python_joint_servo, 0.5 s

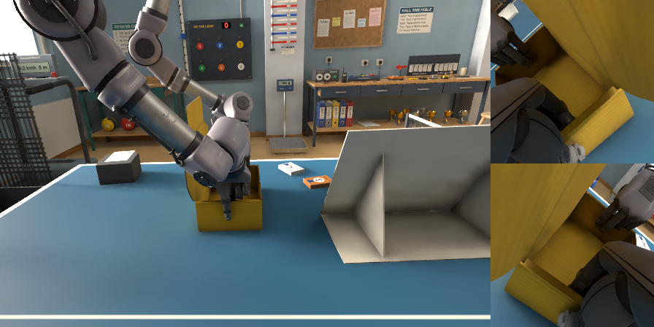R joints -44 4 85 -128 44 68, 47 -118 48, -2 -8 -100, 25 96 -9, 3, tips 15 32 123, 21 50 125, 5 50 124, -12 43 56, -28 40 51. L joints -31 -1 86 -153 68 56, 107 101 46, 6 15 -99, 34 93 16, 3, tips 15 -37 123, 21 -56 124, 5 -54 122, -12 -43 56, -28 -40 50. Torso joints 679. Base. Camera -50 -731 401, 21 91 -35, 97 -24 -4
right.servo_j([-0.769, 0.062, 1.488, -2.235, 0.762, 1.183])
right.gripper.move(0.003)
right.move_thumb(0.015, 0.032, 0.123)
right.move_index(0.021, 0.050, 0.125)
right.move_middle(0.005, 0.050, 0.124)
right.move_ring(-0.012, 0.043, 0.056)
right.move_little(-0.028, 0.040, 0.051)
left.servo_j([-0.535, -0.013, 1.506, -2.666, 1.192, 0.981])
left.gripper.move(0.003)
left.move_thumb(0.015, -0.037, 0.123)
left.move_index(0.021, -0.056, 0.124)
left.move_middle(0.005, -0.054, 0.122)
left.move_ring(-0.012, -0.043, 0.056)
left.move_little(-0.028, -0.040, 0.050)
torso.move(0.679)
base.move(0.000, 0.000, 0.000)

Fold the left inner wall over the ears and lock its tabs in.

right.servo_j([-0.711, 0.090, 1.282, -1.849, 0.803, 0.828])
right.gripper.move(0.000)
right.move_thumb(0.019, 0.068, 0.105)
right.move_index(0.019, 0.032, 0.115)
right.move_middle(0.005, 0.034, 0.114)
right.move_ring(-0.012, 0.042, 0.057)
right.move_little(-0.028, 0.041, 0.051)
left.servo_j([-0.534, -0.014, 1.504, -2.673, 1.190, 0.980])
left.gripper.move(0.001)
left.move_thumb(0.020, -0.075, 0.101)
left.move_index(0.020, -0.040, 0.117)
left.move_middle(0.005, -0.041, 0.115)
torso.move(0.678)
